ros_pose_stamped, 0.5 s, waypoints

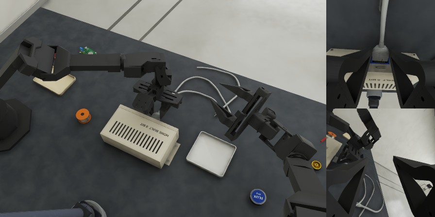R 432 -141 211, 20 98 4, 66 -16 73, 46. L 369 32 37, -26 -4 -96, 14 -99 0, 29. Camera 10 -306 832, 41 35 -84, 57 -82 -6
right_pose: {position: {x: 0.4322, y: -0.1411, z: 0.2109}, orientation: {x: -0.318, y: -0.618, z: -0.692, w: 0.197}}
right_gripper: {position: 0.0465}
left_pose: {position: {x: 0.3687, y: 0.0320, z: 0.0374}, orientation: {x: 0.989, y: 0.068, z: -0.133, w: 0.010}}
left_gripper: {position: 0.0289}

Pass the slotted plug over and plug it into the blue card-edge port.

right_pose: {position: {x: 0.4327, y: -0.1410, z: 0.2108}, orientation: {x: -0.314, y: -0.619, z: -0.693, w: 0.194}}
left_pose: {position: {x: 0.3630, y: 0.0317, z: 0.0367}, orientation: {x: 0.989, y: 0.073, z: -0.130, w: 0.012}}
left_gripper: {position: 0.0248}
